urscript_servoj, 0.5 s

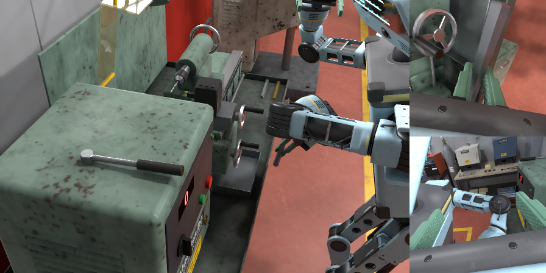R joints 84 33 -8 120 -57 76 -5, 313 -122 1398, -11 99 -13, 99 12 4, 110. L joints 102 -11 -116 106 -128 95 34, 359 -66 885, 59 15 -79, -81 5 -59, 17. Torso joints 477. Camera 317 1193 1874, 20 -77 -60, -96 -27 2
servoj([1.4690, 0.5726, -0.1395, 2.0941, -0.9991, 1.3252, -0.0890]) # right
rq_move(0) # right
servoj([1.7726, -0.1975, -2.0270, 1.8438, -2.2377, 1.6640, 0.5999]) # left
rq_move(216) # left
set_torso([0.477])

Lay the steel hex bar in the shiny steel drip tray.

servoj([1.4700, 0.5722, -0.1399, 2.0951, -0.9996, 1.3240, -0.0876]) # right
servoj([1.6362, -0.2716, -2.0875, 1.4007, -2.3104, 1.4497, 0.3997]) # left
rq_move(253) # left
